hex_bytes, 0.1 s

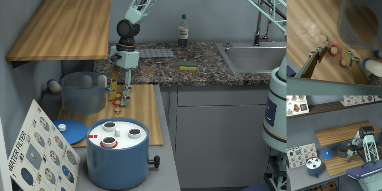R -116 918 1819, -15 98 -14, -68 0 73, 74. Camera 946, 0 45 90, 100 0 0

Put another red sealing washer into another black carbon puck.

800800800800800800BFB
